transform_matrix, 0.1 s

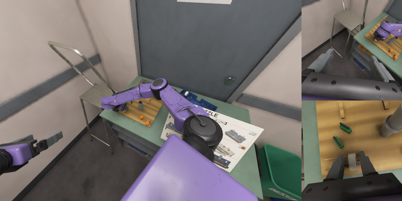R 590 -291 54, 13 -51 -85, -96 -26 1, 42. L 503 100 327, 57 -48 -67, -65 -76 0, 94. Base. Head -49 49. Camera 101 -59 708, 43 -49 -75, -75 -66 0
right matrix: 0.227 -0.965 0.132 0.590 -0.822 -0.263 -0.505 -0.291 0.522 0.006 -0.853 0.054; gripper: 0.042
left matrix: 0.509 -0.647 0.568 0.503 -0.436 -0.762 -0.478 0.100 0.743 -0.004 -0.670 0.327; gripper: 0.094
base: 0.000 0.000 0.000
head: -0.850 0.853

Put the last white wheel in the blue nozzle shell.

right gripper: 0.002
left matrix: 0.509 -0.647 0.568 0.503 -0.436 -0.762 -0.478 0.100 0.742 -0.004 -0.670 0.327
